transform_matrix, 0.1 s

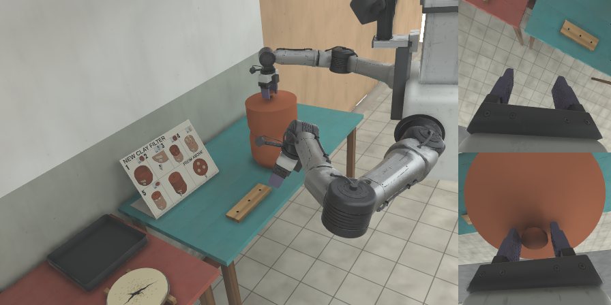R 662 -346 361, 1 0 -100, -26 -97 0, 53. L 425 301 378, 47 0 -88, 0 -100 0, 70. Base. Camera 83 1254 1086, 40 -76 -51, -91 -38 -14
right matrix: 0.966 -0.260 0.007 0.662 -0.260 -0.966 0.000 -0.346 0.006 -0.002 -1.000 0.361; gripper: 0.053
left matrix: 0.881 0.002 0.473 0.425 0.002 -1.000 0.000 0.301 0.473 0.001 -0.881 0.378; gripper: 0.070
base: 0.000 0.000 0.000

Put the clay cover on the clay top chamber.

right gripper: 0.066
left matrix: 0.881 0.002 0.473 0.425 0.002 -1.000 0.000 0.301 0.473 0.001 -0.881 0.379
